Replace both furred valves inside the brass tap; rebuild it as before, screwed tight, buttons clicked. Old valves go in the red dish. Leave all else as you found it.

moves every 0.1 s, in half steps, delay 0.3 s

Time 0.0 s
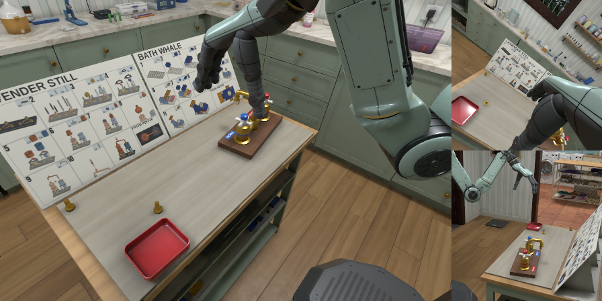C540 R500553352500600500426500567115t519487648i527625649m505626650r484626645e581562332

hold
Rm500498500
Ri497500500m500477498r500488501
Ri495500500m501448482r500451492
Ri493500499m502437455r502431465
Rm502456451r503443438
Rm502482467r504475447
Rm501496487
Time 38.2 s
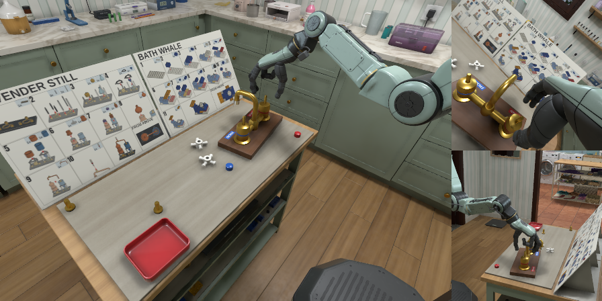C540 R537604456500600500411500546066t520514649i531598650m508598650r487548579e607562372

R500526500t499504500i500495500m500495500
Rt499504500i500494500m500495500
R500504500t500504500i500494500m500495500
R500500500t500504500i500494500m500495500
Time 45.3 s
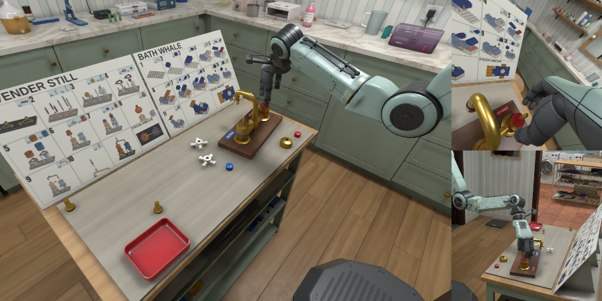C540 R537610456501600500507500600052t519520649i531591650m508591650r487548580e598563364

Rt500505500i500494500m500494500
Rt500505500i500494500m500494500
Rt500506500i500494500m500494500
Rt500506500i500494500m500499500
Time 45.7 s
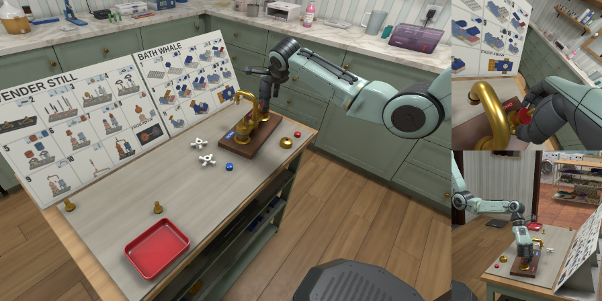C540 R537617456500600500507500600039t519525649i531584650m508583650r487548580e598564363

Rt501509498i499495499m500496498r500500499
Rt501517495i498492497m500492496r500500497
Rt501518495m500491496r500500496
Rt501516496r500500496
Rr500500496
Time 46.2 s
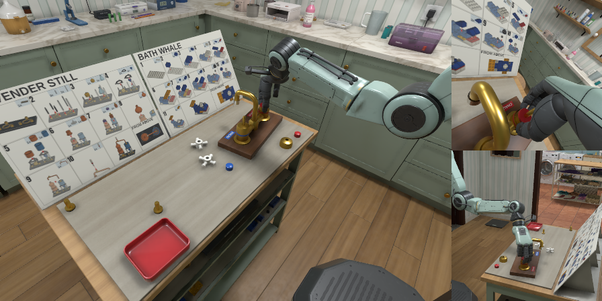C540 R537616457500600500507500600030t520529650i531578651m508579651r487548579e598564363

Rr500500497
R500500500500498500500r500501497
R500500500500484500500r500501497
R500498500500470500500
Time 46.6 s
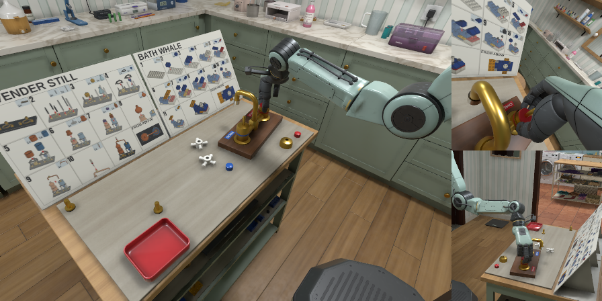C540 R537617456500600500507500600029t520530649i531578650m508578650r487548574e598564363

R500500500500456500500t500518495i499490497r500501497
R500500500501446502500t499520495i499488497m499491497
R500498500501442502500t498523494m500491497r500501498
R500498500500442500500t496522494m500491497r500502499
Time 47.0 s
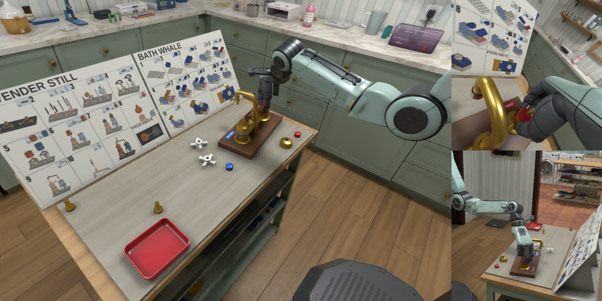C540 R538617456501600500495500600029t522530649i531579650m508578649r487549570e600565362

R498498501500442500500t493521494i498488496
R498498501501442502500
R500498500499446502500
R500498500500466500500
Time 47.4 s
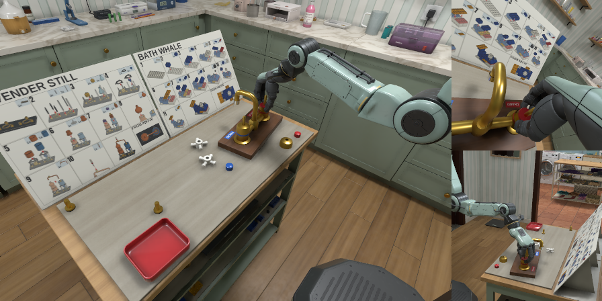C540 R538617456501600500455500589026t525532649i531578650m507576649r487551568e606566362

R501498502500488500500
hold
hold
Rt499511497i499495498m500495498
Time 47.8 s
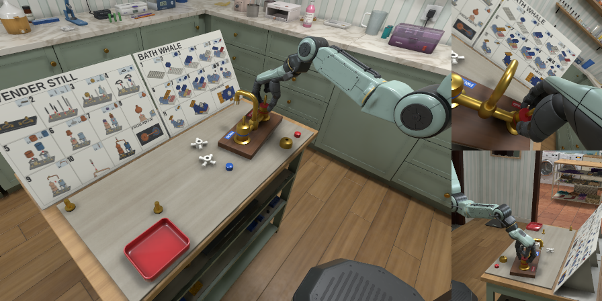C540 R537617456500600501426500568027t520531649i531577650m507578650r487552568e608565366

R500496500t501500500i500499500m500499500
Rt500499500i500501500m500501500
hold
Rt499500500i500501500m500501500
Ri500501500m500501500
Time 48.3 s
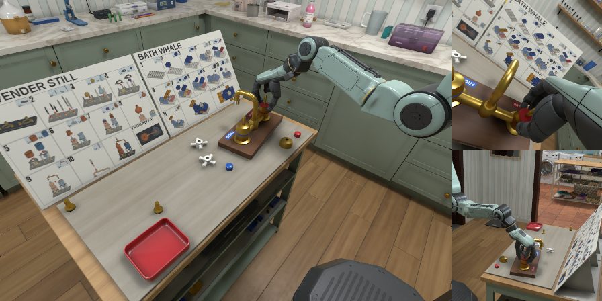C540 R537617456500600500426500567029t521530649i531578650m507578650r487552568e608565366

R494500493t500496500i500504500m500504500
R486502487i500505499m500504499
R476502494i500503500m500503500
R474502510t500501500i500502500m500502500r500498504
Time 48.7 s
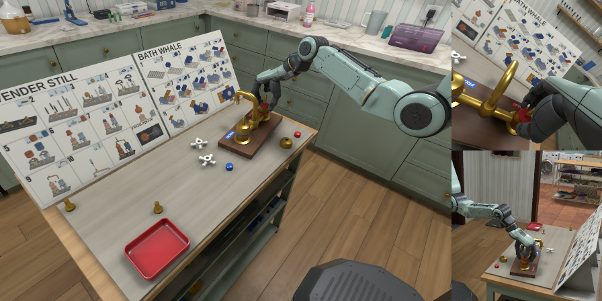C540 R537616456500600500426500567033t520528649i532580650m507580650r487552568e608565366

R497500518r500497507
R522500519t499505499i499500500r500499506
R527500528t497507499r500499504
R521498531t495508499
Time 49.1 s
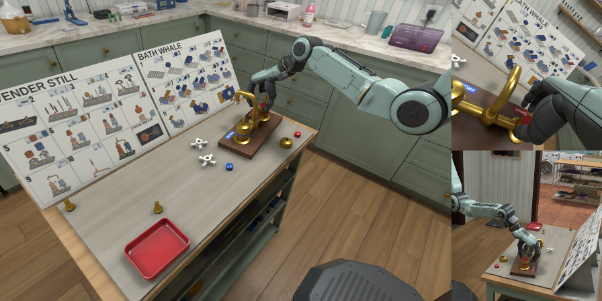C540 R533617456500600500426500567043t521522649i532584650m507584650r487550570e605564367

R530498512t495509499r500500501
R540498487t497510498
R516500468t500504499
R481500464t501499500m501500500r500500502
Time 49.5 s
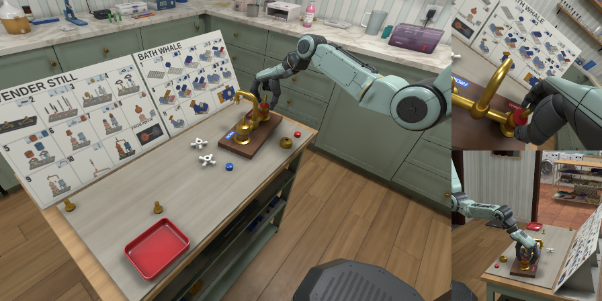C540 R538616461500600500426500567042t519523649i531584650m507585650r487549575e606564370

R468502459t501497501
R469502463t501497501i500494499
R467502493i500496499m500496499
R471500529i500499500m500494499
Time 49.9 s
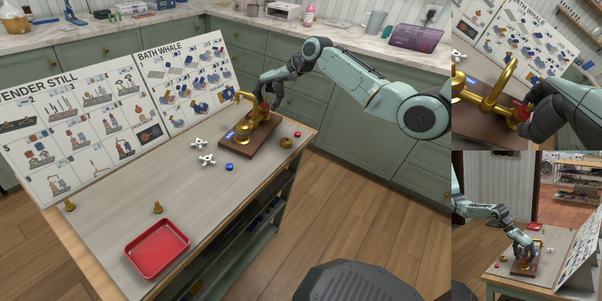C540 R539616455500600501426499567039t519530648i531588650m508587650r487549577e609566365

R494498537i500501501
R520500526m500499500r500499501
R525498528t497505499i500501500m500501500
R522498533t495506499
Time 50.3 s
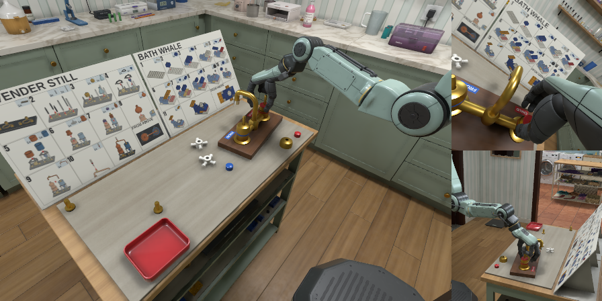C540 R533616456500600500426500567041t521524649i531583650m508584650r487549578e606565366

R531498514t495509499
R540498487t496510498
R515500467t499504499
R481498464t501499500r500500501
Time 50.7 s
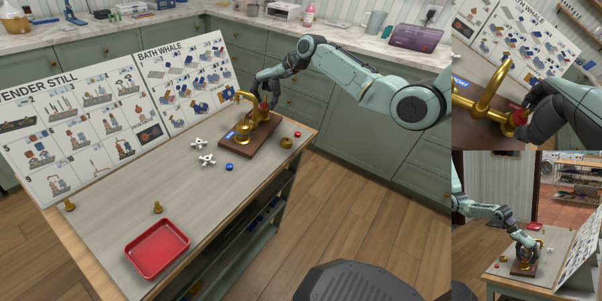C540 R538616461500600500426500567043t520523649i531585650m508584650r487548578e606564370

R468502459t502497501i500495499
R466502462i500493499
R467502493498498499500i500497500
R471500529i500500501m500494499
